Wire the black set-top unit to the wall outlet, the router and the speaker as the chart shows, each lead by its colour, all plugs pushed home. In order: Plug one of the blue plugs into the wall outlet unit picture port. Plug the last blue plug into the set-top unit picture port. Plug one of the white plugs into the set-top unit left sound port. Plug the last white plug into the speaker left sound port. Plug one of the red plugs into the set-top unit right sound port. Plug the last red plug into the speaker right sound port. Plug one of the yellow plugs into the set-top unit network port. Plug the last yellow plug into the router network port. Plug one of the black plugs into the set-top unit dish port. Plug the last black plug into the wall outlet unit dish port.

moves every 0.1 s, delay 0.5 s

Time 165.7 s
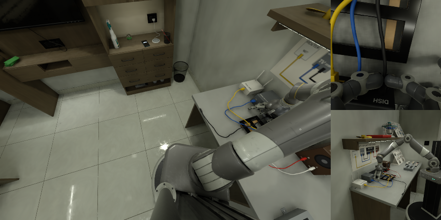C559 R677677342506600499462503592006t500482658i530610668m500511659r470613667e609554290

R496490499500498500500t500499501r500506494
R491481499500496500500t500495501i500502498m500504500
R480473496501491500500t500496500i500502498r500509492
R469472494501485501500t500497500r500506495
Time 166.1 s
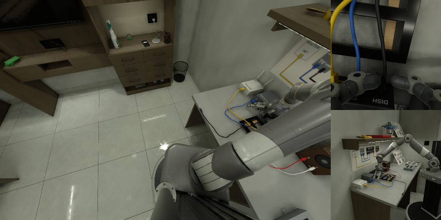C559 R677677342506600499462503592016t500479657i530624658m500519660r470618663e609554290

R455479498500480502500r500505495
R445489504500478502500r500502498
R440495508500477502500r500502498
R438497509499478502500r500504496
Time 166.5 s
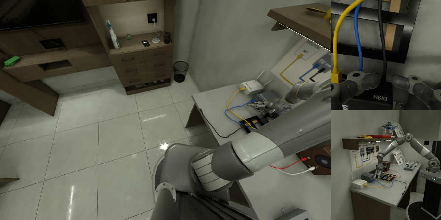C559 R674672341506600499457503590021t500477658i530623658m500521660r470619662e604548286

R438499510499479502500
R438499511500479502500
R439500509500480502500
R440501509499480502500
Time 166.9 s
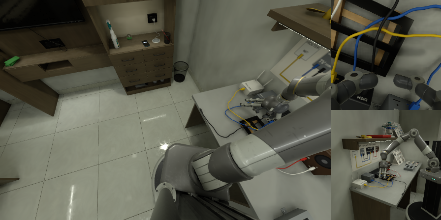C559 R649664342504600502428501570025t500475658i530623659m500523660r470622659e592537281

R439502510499479502500
R439504511500478502500
R440506510499477502500
R441508510499476502500
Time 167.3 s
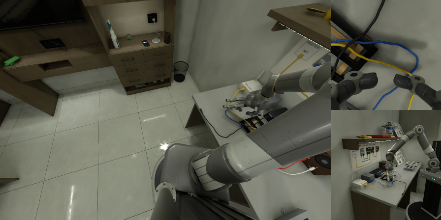C559 R622663346502600503410501543025t500475658i530623659m500523660r470622659e581531280

R446509510499477502500e499502509
R453508508499480502500
R464506506499484502500
R474504504500489501500
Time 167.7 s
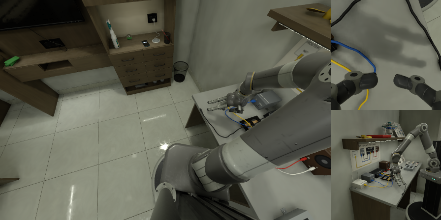C559 R595665351500600502401499511025t500475658i530623659m500523660r470622659e574528281

R487502502500495501500
hold
hold
hold
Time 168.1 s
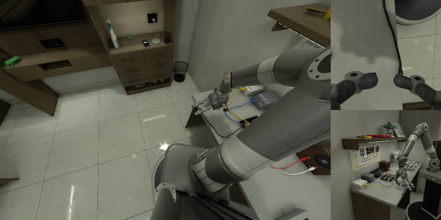C559 R574668354498600499402497479025t500475658i530623659m500523660r470622659e573529285

R500510501500500502500
R500520502499500504500
R501524503499500505500
R500524502499500504500
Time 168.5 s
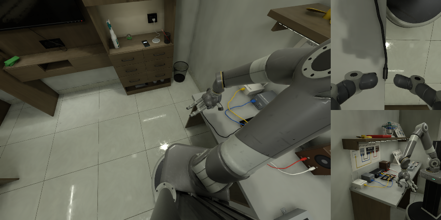C559 R570669355497600499403497475025t500475658i530623659m500523660r470622659e572529286

R500520500500500503500
R500515501
R500511500
R499509500
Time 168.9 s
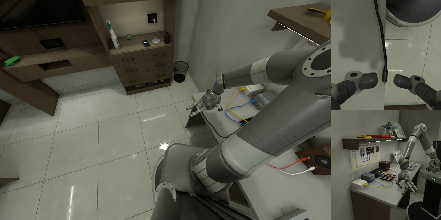C559 R570676356492600498404492475025t500475658i530623659m500523660r470622659e579533291

R500505500
hold
hold
Rt500503501i500502498m500496500r500503498
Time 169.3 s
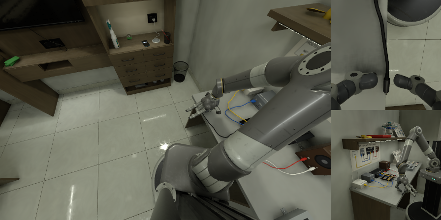C559 R570683356489599498404489475025t500475658i530623659m500523660r470622659e584538296

Rt500504501m500495500
Rm500495500
Rt500503501m500495500
Rt500502501m500495500
